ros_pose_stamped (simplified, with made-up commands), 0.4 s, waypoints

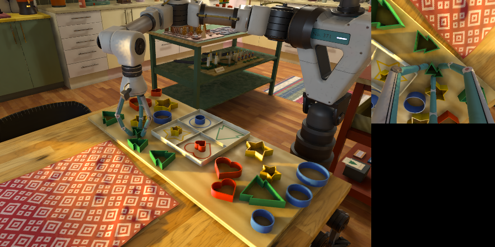R 618 -313 29, 0 0 -100, 28 -96 0, 31, tips 0 -21 200, 19 11 200, -19 11 200. Base. Camera 946 400 503, -52 -70 -50, -80 59 1
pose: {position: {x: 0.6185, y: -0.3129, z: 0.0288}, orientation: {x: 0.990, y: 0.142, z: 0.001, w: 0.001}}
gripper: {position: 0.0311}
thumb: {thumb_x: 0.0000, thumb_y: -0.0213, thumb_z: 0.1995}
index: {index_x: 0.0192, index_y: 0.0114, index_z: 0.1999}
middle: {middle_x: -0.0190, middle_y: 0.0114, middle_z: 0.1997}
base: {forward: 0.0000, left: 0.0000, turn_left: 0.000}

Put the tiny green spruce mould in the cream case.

pose: {position: {x: 0.6091, y: -0.3050, z: 0.0635}, orientation: {x: 0.986, y: 0.167, z: 0.001, w: 0.000}}
gripper: {position: 0.0153}
thumb: {thumb_x: 0.0000, thumb_y: -0.0154, thumb_z: 0.1976}
index: {index_x: 0.0104, index_y: 0.0063, index_z: 0.1968}
middle: {middle_x: -0.0110, middle_y: 0.0055, middle_z: 0.1966}
